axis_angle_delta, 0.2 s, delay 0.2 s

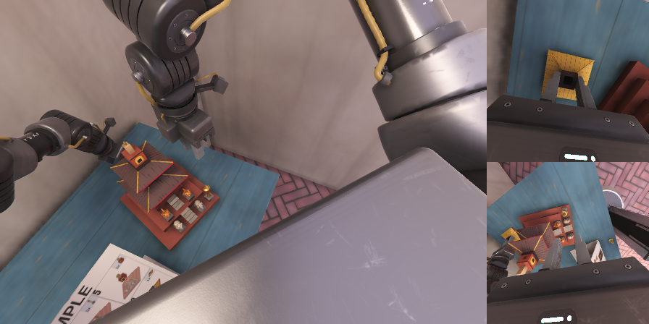R 406 -59 329, 0 0 -100, -92 -40 0, 25. L 701 150 38, 20 -24 -95, -75 -67 1, 30. Base. Camera 112 -31 717, 47 -24 -85, -46 -89 0

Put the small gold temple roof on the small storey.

right position: 0.0 0.0 0.0
left position: -1.6 -0.5 8.5; rotation: 0.01 -0.05 -1.00 2.5; gripper: 2.0
base: 0.0 0.0 0.0
